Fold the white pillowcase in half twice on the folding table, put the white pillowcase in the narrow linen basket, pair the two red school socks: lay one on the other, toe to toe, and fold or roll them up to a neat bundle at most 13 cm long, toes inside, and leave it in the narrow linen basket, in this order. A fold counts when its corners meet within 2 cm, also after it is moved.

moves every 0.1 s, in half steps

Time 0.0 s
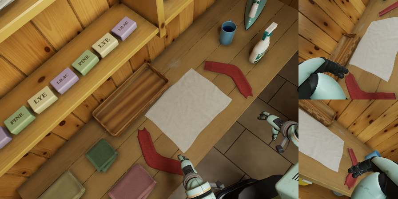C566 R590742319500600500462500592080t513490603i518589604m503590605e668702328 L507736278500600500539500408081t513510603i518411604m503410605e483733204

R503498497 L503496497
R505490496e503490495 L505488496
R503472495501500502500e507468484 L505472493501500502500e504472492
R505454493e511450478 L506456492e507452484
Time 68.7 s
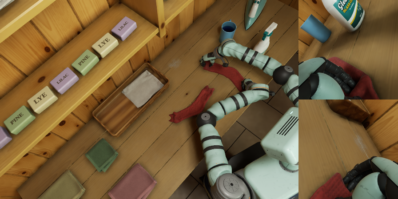C566 R547800433503600499404504526023t512522605i518559605m503555605e627756385 L595800390500600500516500401015t513476604i517448606m503449605e532757332

Rt500505500i500495500m500496500 Lt500496500i500506500m500505500
Rt500506499i500495500m500496500 Lt500496500i500506500m500505500
Rt500507499i500495500m500495500 Lt500496500i500507499m500505500
Ri500494500m500495500 Lt500496500i500507499m500505500
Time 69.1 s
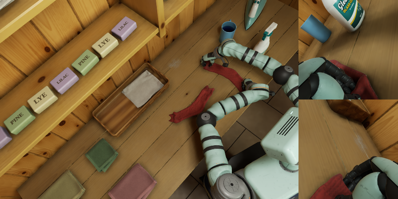C566 R548800433503600499404504526014t513526605i518555606m503550605e627756385 L595800390500600500516500401005t513472604i517454606m503454605e532757332

Rt500505500i500494500m500495500 Lt500495500i500507499m500505500
Rt500505500i500493500m500495500 Lt500495500i500506499m500505500
R503504497t500505500i500493499m500495500 Lt500494500i500506498m500505500
Rt500507499i500493499m500495500 Lt500493500m500505500
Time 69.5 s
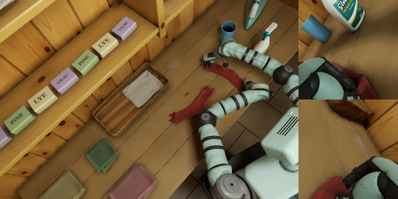C566 R548800433504600499404504526004t513529605i518547606m503545605e627756385 L595800390500600500516500401000t512470605i518457606m503459606e532757332

Rt500502499i500493499m500495500 Lt501491497i500506497m501503498
Rm500494500 Lt503477491i498516493m501508496
Ri500495499 Lt505466482i496524488m502512493
Ri500495499 Lt505463479i496525485m502513492
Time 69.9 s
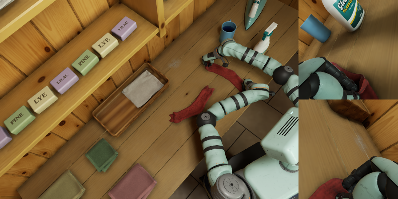C566 R548800433504600499404504526001t513528605i518542605m503540606e627756385 L595800390500600500516500401000t513469606i518459605m503462605e532757332

Li496525485m502511493
Ri500499499
Rt501516495i499492497m501494497
Rt503528488i498485492m501490494
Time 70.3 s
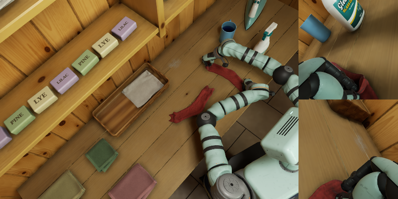C566 R548800433504600499404504526000t513528605i518540605m503538606e627756385 L595800390500600500516500401000t513469605i518458605m503462605e532757332

Rt505537481i497479488m502487492 Lm501511493
hold
R500502497t504535481 L499502498
R502494496 L497494500
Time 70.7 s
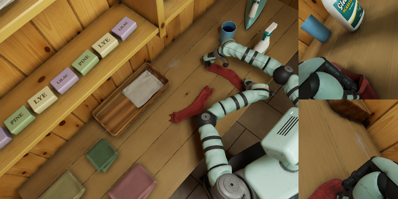C566 R548800433504600499404504526000t513530605i518541605m503537605e627756385 L595800390500600500516500401000t513469605i518458605m504462605e532757332

R503486495501500502500t504535481i497477487 L496486501
R505472493501500504500 L496472501
R505462491502500506500 L494462499
R505466491 L496466498
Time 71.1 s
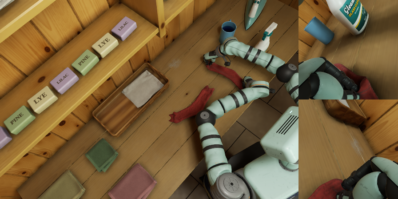C566 R549795432501600500404501526000t513530605i518541605m503537605e631754386 L594795391500600500516500401000t513469605i518458605m504462605e531755333

R504476492500500503500 L497476500
R501486494 L497488500
hold
hold
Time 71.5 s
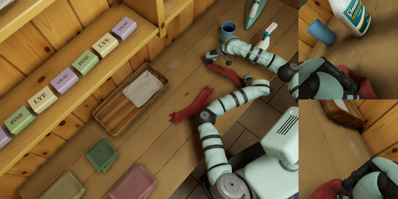C566 R549793432500600500403500526000t513530605i518541605m503537605e632753387 L594793392500600500516500401000t513469605i518458605m504462605e531753333

hold
R498484491500504500500 L489484483500504500500
R497470487500510500500 L476470468500510500500
R496460483502516499500e510474502 L456460453500516500500
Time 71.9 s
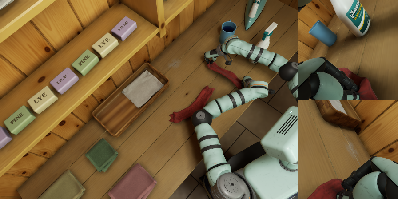C566 R549789431500600500405500531000t513530605i518541605m503537605e633752387 L590789387500600500510500401000t513469605i518458605m504462605e527752332

R497458477502522499500 L439458444500522500500
R498466476500526500500 L424468441500526500500
R500478474500530500500 L412480443500530500500
R501486476500532500500 L408486444498532501500
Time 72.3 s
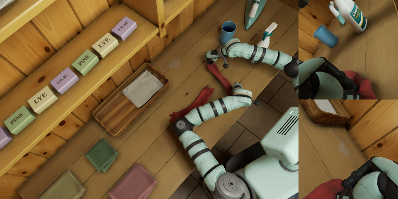C566 R548783426500600500414500551000t513530605i518541605m503537605e637746388 L573783375501600501489501401000t513469605i518458605m504462605e505752324

R503486475500532500500 L408486444498532501500
R503486469500532500500 L408488444498534501500
R506488459500534500500 L408488444498534501500e418522409
R508488450500536500500 L409490445497536500500
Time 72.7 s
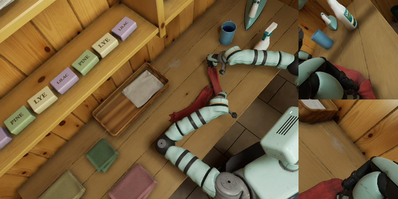C566 R549781418500600501430500571000t513530605i518541605m503537605e639742389 L553781363500600501464501407000t513468605i518458605m504462605e485755306

R510492443499536498500 L407494447498536501500
R512494433497536500500 L409496448498536501500
R515496423498536501500 L413496450498538501500
R517496416500538500500 L418498453500538500500e470508413
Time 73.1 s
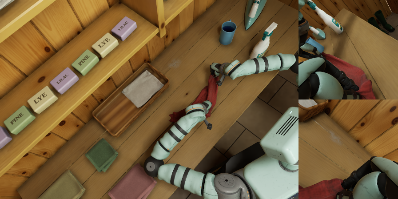C566 R552780403500600501452499588000t513530605i518541605m503537605e639737389 L533780352500600501440501420000t513468605i518458605m504462605e473756283

R520500411499538498500 L419500455500536500500e480508421
R519502407499536498500 L419500455498536501500e484502430
R518502408499536498500 L421502456498536501500
R512510423496534498500 L423512469498534501500
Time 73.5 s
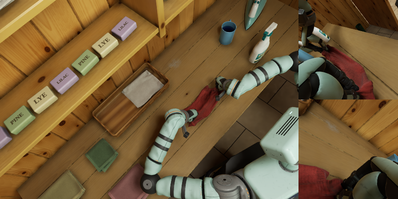C566 R555781384499600501478499597000t513530605i518541605m503537605e632729387 L515781343500600501420501440000t513468605i518458605m504462605e469757267

R503520446496528498500 L429522486500528500500
R490534488499516498500 L444534510500516500500
R479542525 L460542530
R474546541 L469544541
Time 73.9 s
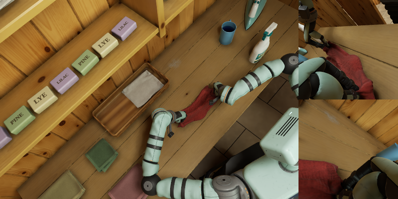C566 R552790383501600500488500599000t514530605i518541605m503537605e624730385 L503790346501600500414501448000t513468605i518458605m504462605e469761266

R473542543 L472542538498500501500
R478532533 L477532529
R485522523 L482520520
R493510511 L492510509
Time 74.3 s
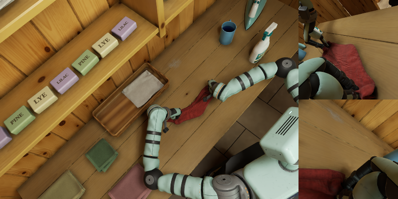C566 R547797390501600500487500599000t514530605i518541605m503537605e622738385 L498797352501600500414501448000t512467605i518459605m504462605e471765271

hold
hold
Li496524486
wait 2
L503496500
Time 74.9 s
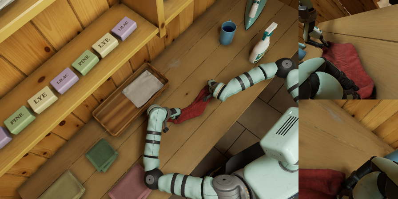C566 R547797390500600500487500599000t514530605i518541605m503537605e622738385 L498797352501600500414500448000t512467605i518459605m504462605e472766271

R506496501 L504496502
hold
hold
R502498499
hold
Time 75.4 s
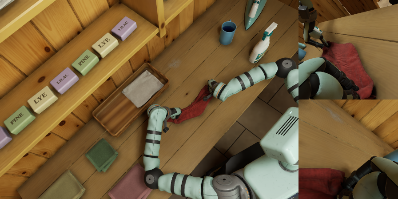C566 R547797390500600500487500599000t514530605i518541605m503537605e622738385 L498797353501600500414500448000t512467605i518460605m504462605e472766272

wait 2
Rt504533483i497478488m501491494 Lt505466481i496522487m501510494
Rt502520491i498490495m500501498 Lt503480490i498510494m500500497
Rt500498499i500510501m500516501 Lt501503498i500490500m500483502
Rt499486500i501519500m500523500 Lt500516500i500481501m500474502
Rt500483500i503519500m501520500 Lt500520500i497478500m500479500
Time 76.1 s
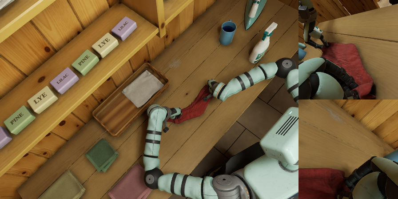C566 R547797390500600500487500599008t513529604i517549606m503549605e622738385 L498797353501600500414500448007t513470604i519452605m503448606e472766272

Ri502515499m500514500 Li498483500
Rt500494500i500506499m500506500 Lt500507500i499493500m500497499
Ri500502500 Lt500501500
hold
hold
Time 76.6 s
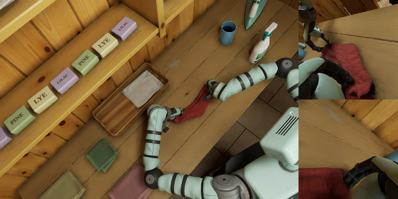C566 R547797390500600500487500599035t513516604i518563605m503563605e622738385 L498797353501600500414500448035t513484604i518437605m503437605e472766272

R503490497t500497500i500503500m500504500 L504490499t500503500i500497500m500497500
R503472497t500491500i500508500m500509500 L504472499t500509500i500491500m500492500
R508454504500496500500t500492500 L497456497m500492500
R523442515500486500500 L488452492500504500500
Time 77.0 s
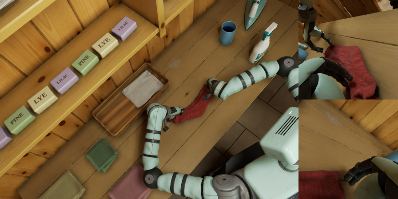C566 R548792391500600500486500599047t513509604i518569606m503570605e623735385 L498792353500600500415500448048t513490604i518430606m503431605e471763272

R537444527500476500500 L477460488500508500500
R545458533500470500500 L471478487500508500500
R548472536500468500500 L469494487500508500500
R547478539500466500500 L467500485500510500500
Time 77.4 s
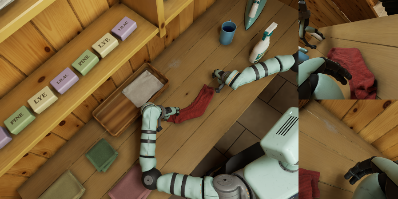C566 R557783398500600500465500594051t513507604i518571605m503571605e639733388 L491787350501600500412501453052t513493604i518428606m503429605e470759271

R545480536500468500500 L469500484500508500500
R534484526500476500500 L477500488500506503500
R524488517500484500500 L485500491500504503500
R513494507500492500500 L493498495500502500500
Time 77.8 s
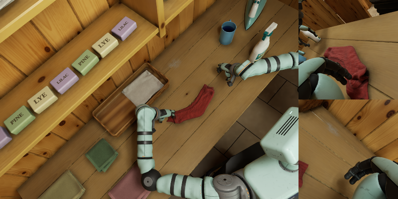C566 R564780404500600500448500585051t513507604i518571605m503571605e651735389 L486788348500600500409500458052t513493604i518428606m503429605e469758269

hold
hold
R502496499
hold
R502496499500498500500 L504496499500502500500t500502500i500498500m500498500
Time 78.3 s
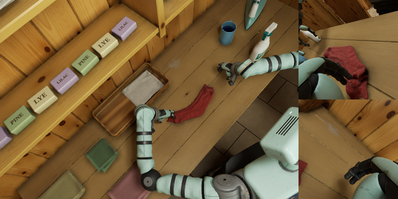C566 R564779405500600500447500585051t513507604i518571605m503571605e652735389 L485788347501600500409500458052t513493604i518428606m503429605e469758269

R502498499500492500500 L508500504500506500500
R503498497500484500500 L515504509502510499500
R503498497498474501500 L521506514502516496500
R503498500498468501500 L524508517501520494500
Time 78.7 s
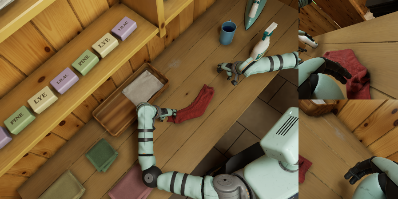C566 R564780404500600500435500576051t513507604i518571605m503571605e654736388 L488790350503600501405503468055t513495604i518427606m503427605e470760273

R503496500501466502500 L525510518501522494500
R502496499501466502500 L525510518503520495500
R502496499500468500500 L521518514502516496500
R503498497500472500500 L515524509500512497500
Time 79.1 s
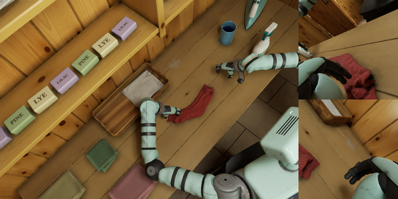C566 R564779405500600500418500557051t513507604i518571605m503571605e658739388 L493794354507600501402507481056t513495604i518426606m503427605e473763280

R502498499500476500500 L508528504502506499500
R500498497500482500500 L503530500
R500496497500488500500 L500524497
R502496499500492500500 L503516497t500495500i500503500m500504500
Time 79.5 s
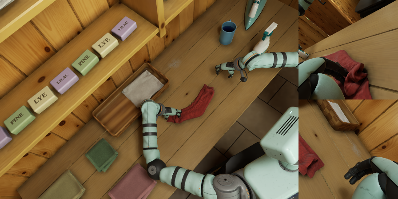C566 R564779405500600500411500546051t513507604i518571605m503571605e659740388 L494800354507600501402507483056t513495604i518427606m503427605e474767281

Lt500494500i500504500m500505500
L504502499i500504500m500505500
L506502501i500504500m500505500
L508502501t500494500i500505500m500505500
